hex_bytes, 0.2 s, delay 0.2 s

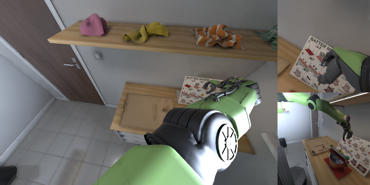R 569 609 490, -13 99 2, 13 0 99, 42, tips 15 18 124, 24 76 126, 6 75 125, -10 40 66. Base. Head -41 53. Camera 873, 0 79 61, 100 0 0

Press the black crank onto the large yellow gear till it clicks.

8008008008008008008518067A880F7E686A80B7FA76F796800800800800800800800800
